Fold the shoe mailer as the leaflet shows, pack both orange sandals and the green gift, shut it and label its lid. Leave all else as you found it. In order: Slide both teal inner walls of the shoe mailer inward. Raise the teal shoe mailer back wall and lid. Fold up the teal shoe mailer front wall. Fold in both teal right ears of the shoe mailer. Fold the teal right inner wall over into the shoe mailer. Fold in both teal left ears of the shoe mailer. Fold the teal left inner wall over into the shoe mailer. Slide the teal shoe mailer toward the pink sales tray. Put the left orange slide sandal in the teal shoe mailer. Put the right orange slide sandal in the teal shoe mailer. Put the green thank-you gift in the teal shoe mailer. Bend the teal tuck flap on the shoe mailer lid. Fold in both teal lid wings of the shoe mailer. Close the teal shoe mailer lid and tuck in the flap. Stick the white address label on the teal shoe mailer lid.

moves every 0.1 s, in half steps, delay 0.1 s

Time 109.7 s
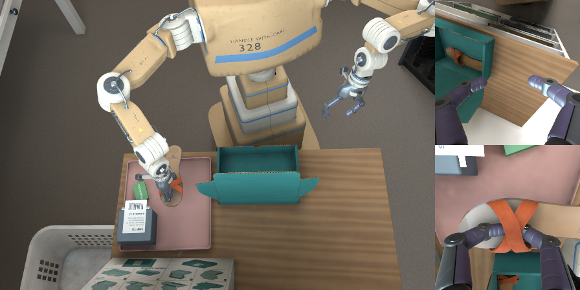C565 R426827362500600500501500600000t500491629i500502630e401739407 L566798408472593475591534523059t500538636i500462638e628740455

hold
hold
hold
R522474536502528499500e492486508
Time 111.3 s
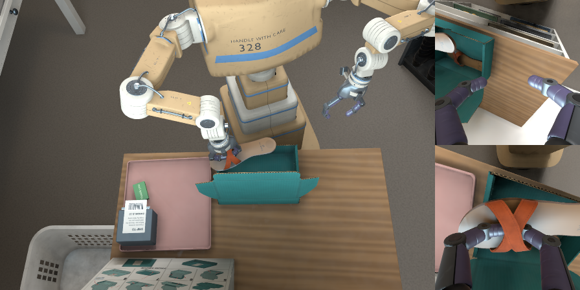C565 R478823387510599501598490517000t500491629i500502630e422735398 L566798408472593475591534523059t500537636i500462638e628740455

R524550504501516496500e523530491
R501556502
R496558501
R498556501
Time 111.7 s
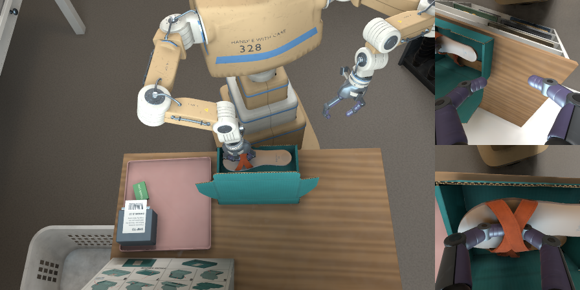C565 R487832388512599500599488497000t500491629i500502630e430742395 L567798408472593475591534523059t500538636i500462638e628740455

R497558503500500500500
R500546502498500508500
R498536501499500514500
R500522502500498516500
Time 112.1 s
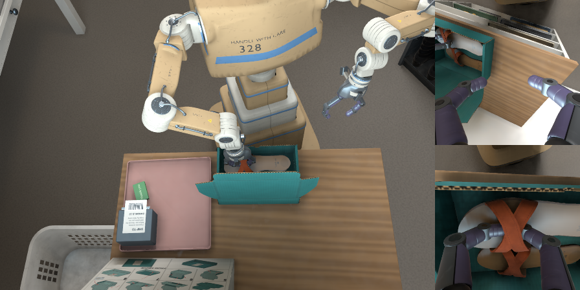C565 R487845388510600500600490498000t500491629i500502630e433749394 L566798408472593475591534523059t500537636i500462638e628740455

R500512502501498515500
hold
hold
R500498502
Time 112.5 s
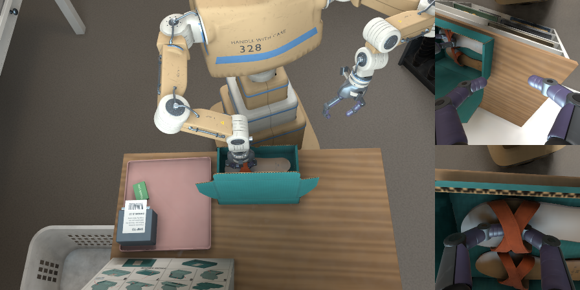C565 R487849388500600501600500499000t500491629i500501630e441751393 L567798408472593475591534523059t500538636i500462638e628740455

R500498502
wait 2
R498496501
R498496500
hold
R498498501
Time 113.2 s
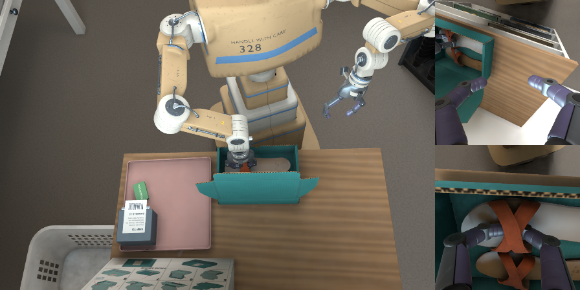C565 R486849388500600500600500498000t500491629i500501630e441751393 L566798408472593475591534523059t500537636i500462638e628740455

hold
hold
R501496502498502501500t500510493i500483487
R503496503t500496500i500502498
R505496503t500482504i500524503
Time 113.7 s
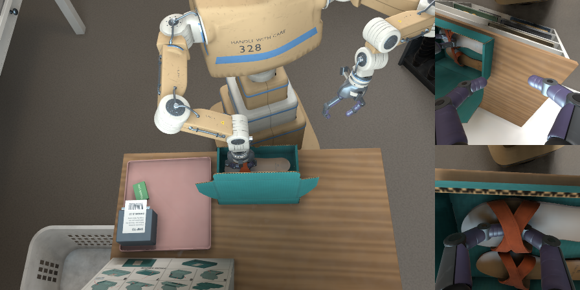C565 R486849388500600499600500498000t500491629i500501630e441751393 L566798408472593475591534523059t500537636i500462638e628740455

R504496501t500477504i500531504
R504496501t500480503i500529504
Rt500486502
R501500502t500491501i500510500
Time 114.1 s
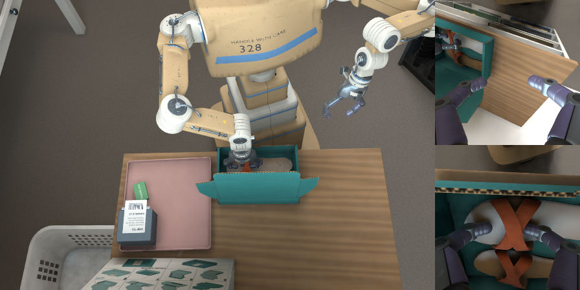C565 R488849388499600499600501498040t500471632i500527633e442751393 L566798408472593475591534523059t500537636i500462638e628740455

R503500503t500494500i500507500
R503500503
R503500503i500504501
R504498501
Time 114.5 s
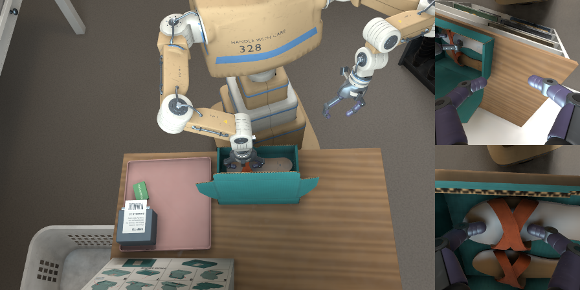C565 R488849388499600499600500498056t500462633i500535632e443751393 L566798408472593475591534523059t500538636i500462638e628740455

Rt500501500
R503498503t500502500i500502501
R503498503t500503500
Rt500503500i500501501
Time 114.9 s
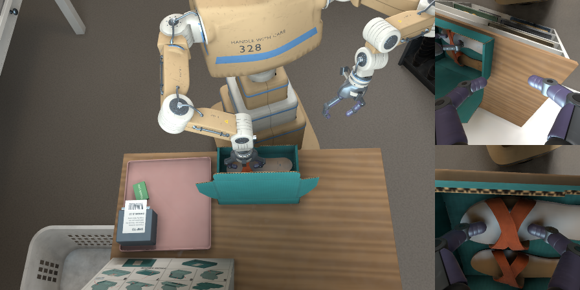C565 R489849388500600499600500498056t500463633i500536633e444751393 L566798408472593475591534523059t500538636i500462638e628740455

R500494502
R500482502i500500501
R500470502i500499500
R497456503i500498500
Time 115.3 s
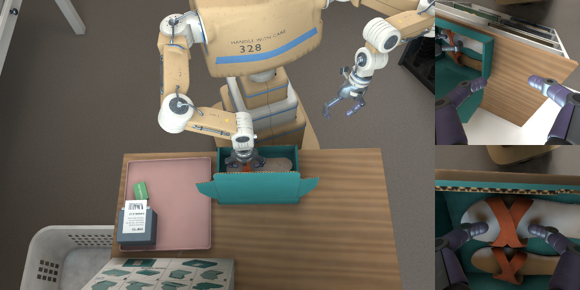C565 R490846388500600499600500498054t500465633i500536634e444750393 L566798408472593475591534523059t500538636i500462638e628740455

R493446502i500498500
R491442502
R491446502e493456504
R496464501e499468504
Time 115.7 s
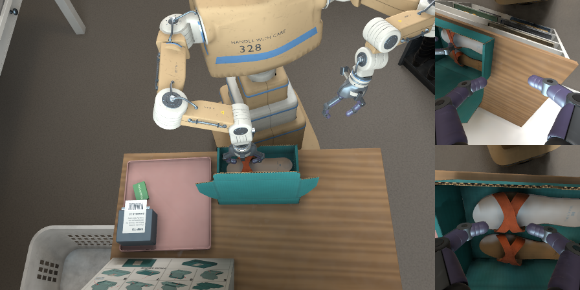C565 R488836388500600499600500498053t500465633i500535634e441744394 L566798408472593475591534523059t500538636i500462638e628740455

Re505484503
hold
hold
R458468502496494499500t500499502i500501501
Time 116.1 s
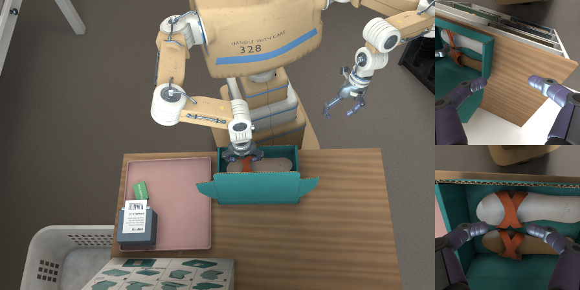C565 R488833388500600499600500498052t500465633i500534634e441739394 L566798408472593475591534523059t500538636i500462638e628741455

R418442500490490498500e416456516
R392444496488488497500i500501502e396450528
R385464490490490500500i500500501e391468535
R381478483490490500500e387492542
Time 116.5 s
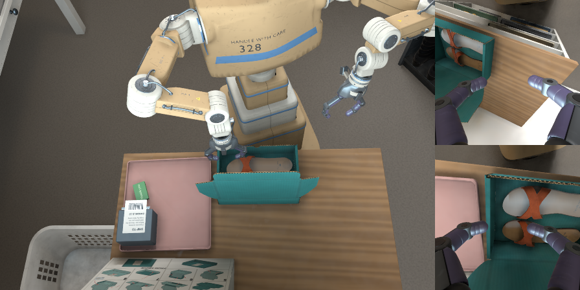C565 R471824387501600493600499505055t500464634i500536635e426732398 L566798408472593475591534523059t500538636i500462638e628740455

R383486480490488500500
R383492480490488500500
R382496479488490499500
R382500477487490501500
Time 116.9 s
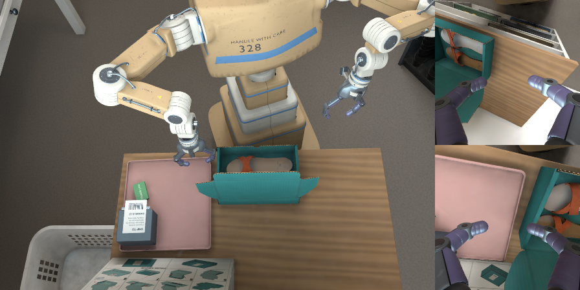C565 R449821382504599486599498512054t500464635i500536635e400733409 L566798408472593475591534523059t500538636i500462638e628740455

R381504475487490501500
R383508473487490501500
R383512471487488501500
R386518468485488501500
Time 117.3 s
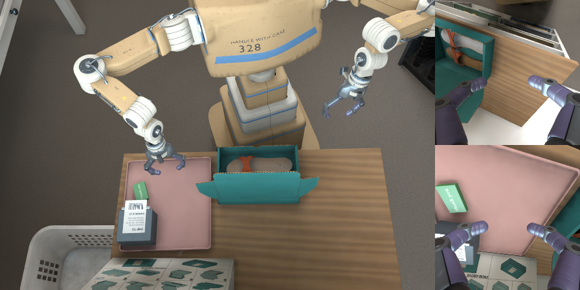C565 R424823377506597478598498520054t500464635i500536635e381743426 L566798408472593475591534523059t500538636i500462638e628740455

R389522465486490499500
R395534460488490499500
R408540457487490501500
R441526471
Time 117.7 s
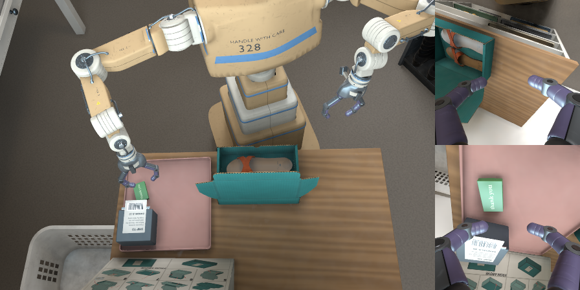C565 R401829369510595471596498528054t500464635i500536635e374751438 L566797408472593475591534523059t500538636i500462638e628740455

hold
hold
R502494500498500501500
hold
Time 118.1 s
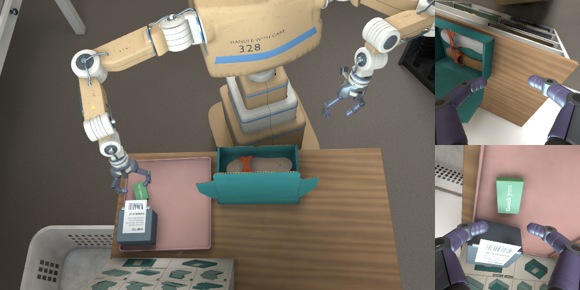C565 R393832365510594468595500531054t500464635i500535635e374752439 L566798408472593475591534523059t500538636i500462638e628740455

hold
hold
hold
R506496501
hold
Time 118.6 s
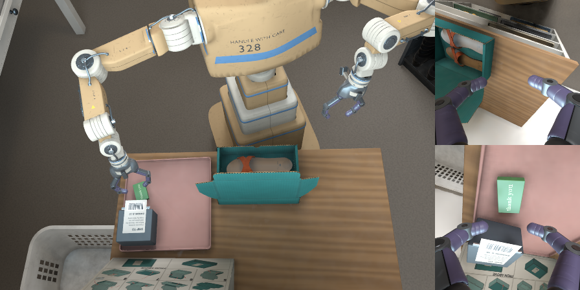C565 R393832365510594467595500531054t500464635i500535635e374752439 L566798408472593475591534523059t500538636i500462638e628740455

R503496503
hold
R501496502
hold
R504510501504500501500
R506536501513500505500
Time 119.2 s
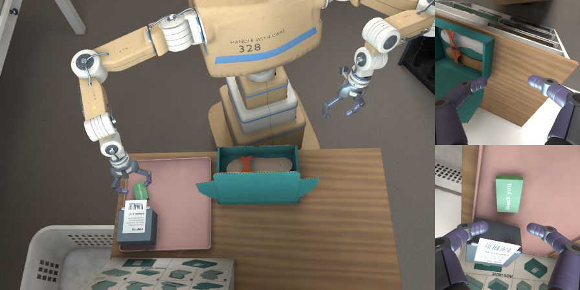C565 R393832365510594467595500531054t500464635i500535635e374752439 L566798408472593475591534523059t500538636i500462638e628740455

R506558499521500507500e536492430
R507562498523500508500e543502426 Le499502498
R504552499517500506500
R503532503
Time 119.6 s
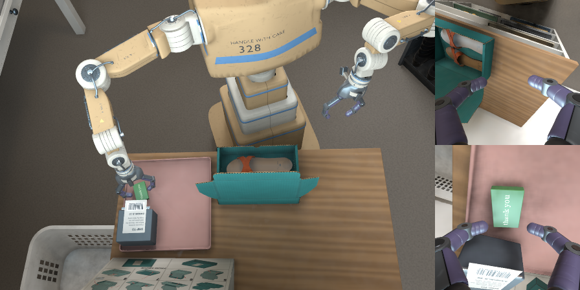C565 R394843365506598480595500531054t500464635i500535635e380751427 L566798408472593475591534523059t500538636i500462638e628741455

R501514504
hold
hold
hold
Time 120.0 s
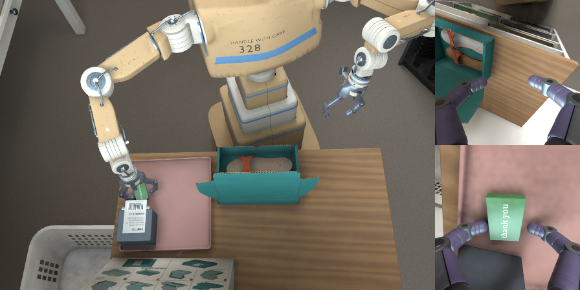C565 R395849365505598483595500531054t500464635i500535635e382752424 L566797408472593475591534523059t500538636i500462638e628740455

hold
R500496502
hold
R500496502
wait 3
R498500501t500505495i500495495
R496504499
